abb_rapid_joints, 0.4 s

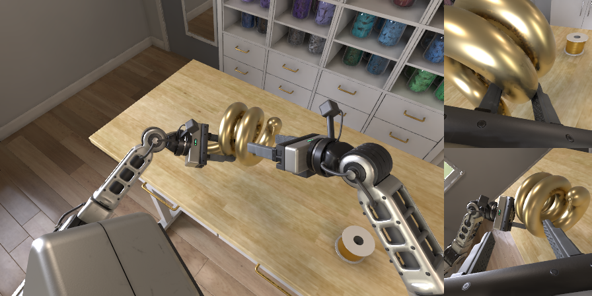R joints 54 105 -21 114 -48 57 5, 393 -330 315, 70 53 -48, 41 -85 -33, 75. L joints 72 -16 -45 52 -92 61 -68, 496 -268 174, -4 -93 -36, -92 18 -36, 40. Torso joints 399. Camera 33 -189 780, 61 -7 -79, -15 -99 -2
T_ROB_R: MoveAbsJ [54.2,105.3,-20.8,114.3,-48.3,57.3,4.7], vmax, fine, tool0;
T_ROB_R: g_MoveTo 74.8;
T_ROB_L: MoveAbsJ [71.9,-16.2,-44.8,52.3,-92.4,60.6,-67.6], vmax, fine, tool0;
T_ROB_L: g_MoveTo 39.9;
Set_torso [399.1];

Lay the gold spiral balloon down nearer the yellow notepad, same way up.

T_ROB_R: MoveAbsJ [58.5,109.5,-21.5,114.9,-43.3,60.3,4.3], vmax, fine, tool0;
T_ROB_L: MoveAbsJ [68.6,-16.7,-50.7,50.0,-96.8,59.7,-66.0], vmax, fine, tool0;
T_ROB_L: g_MoveTo 38.3;
